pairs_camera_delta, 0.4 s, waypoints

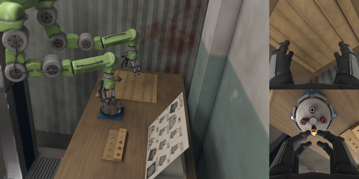R -169 62 1576, -15 88 45, 61 45 -65, 15, tips 19 -15 146, 18 16 146, -18 15 146, -18 -15 147. L -31 -141 1897, -8 86 51, -64 -44 63, 126, tips 18 76 146, 18 -76 146, -18 -71 147, -18 72 147. Base. Camera 975, 8 -86 -51

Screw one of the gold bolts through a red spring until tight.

R: position x=-1 y=+0 z=+0 rotation rx=+0.0 ry=+0.1 rz=+0.0 grip=-6 thumb thumb_x=+0 thumb_y=+1 thumb_z=+0 index index_x=+0 index_y=-4 index_z=+0 middle middle_x=+0 middle_y=-6 middle_z=+0 ring ring_x=+0 ring_y=+8 ring_z=+0 | L: position x=+0 y=+0 z=+0 thumb thumb_x=+0 thumb_y=+0 thumb_z=+0 index index_x=+0 index_y=-1 index_z=-1 middle middle_x=+0 middle_y=+0 middle_z=+0 ring ring_x=+0 ring_y=+0 ring_z=+0 | base forward=+0 left=+0 turn_left=+0.0
